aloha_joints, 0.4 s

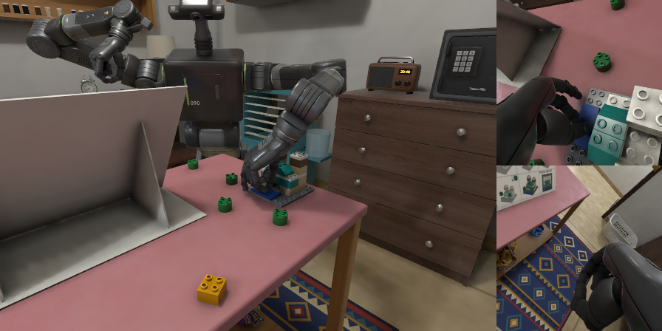R joints 151 60 -83 141 103 -113 107, 356 -240 234, 0 0 -100, 87 -50 0, 0, tips 18 42 104, 19 52 106, 7 45 64, -10 43 57, -22 42 52. L joints 112 37 -102 62 127 -79 -66, 612 221 30, -15 15 -98, -1 99 15, 17, tips 16 -41 125, 24 -97 125, 6 -49 124, -10 -40 66, -21 -39 60. Torso joints 102. Base. Camera 1223 198 317, -93 -3 -36, -3 100 0
[1.961, 0.638, -1.773, 1.075, 2.216, -1.385, -1.154, 0.18, 0.016, -0.041, 0.125, 0.024, -0.097, 0.125, 0.006, -0.049, 0.124, -0.010, -0.040, 0.066, -0.021, -0.039, 0.060, 2.629, 1.044, -1.454, 2.466, 1.794, -1.970, 1.862, 0.00, 0.018, 0.042, 0.104, 0.019, 0.052, 0.106, 0.007, 0.045, 0.064, -0.010, 0.043, 0.057, -0.022, 0.042, 0.052, 0.102, 0.000, 0.000, 0.000]

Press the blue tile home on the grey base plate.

[1.925, 0.632, -1.771, 1.061, 2.202, -1.365, -1.171, 0.13, 0.015, -0.043, 0.125, 0.024, -0.091, 0.125, 0.006, -0.050, 0.126, -0.010, -0.041, 0.067, -0.021, -0.039, 0.059, 2.626, 1.040, -1.457, 2.458, 1.788, -1.969, 1.857, 0.00, 0.018, 0.039, 0.105, 0.019, 0.054, 0.107, 0.007, 0.045, 0.064, -0.010, 0.043, 0.057, -0.022, 0.042, 0.052, 0.101, 0.000, 0.000, 0.000]
